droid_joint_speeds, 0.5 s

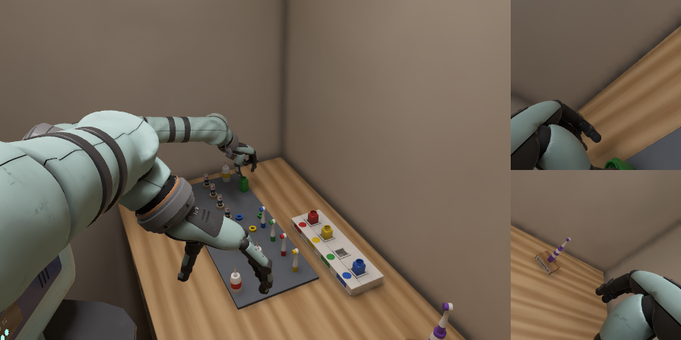R joints 135 40 -89 121 -116 93 -98, 341 33 1205, 0 0 -100, 100 0 0, 81, tips 13 -10 103, 18 89 104, 3 90 105. L joints -22 68 18 71 76 -48 31, 273 753 890, 0 0 -100, -72 -69 0, 22, tips 13 -15 104, 13 -63 105, 5 -37 62. Torso joints 314. Base. Camera 423 -310 1586, -10 84 -54, 99 10 -2

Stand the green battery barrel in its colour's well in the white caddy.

[0.00, 0.00, 0.00, 0.00, 0.00, 0.00, 0.00, 0.00, 0.000, 0.000, 0.000, 0.000, 0.000, 0.000, 0.000, 0.000, 0.000, -0.01, -0.01, 0.02, -0.07, 0.06, 0.03, -0.11, 0.73, 0.000, 0.000, 0.000, 0.000, 0.000, 0.000, 0.000, 0.000, 0.000, 0.000, 0.000, 0.000, 0.000]
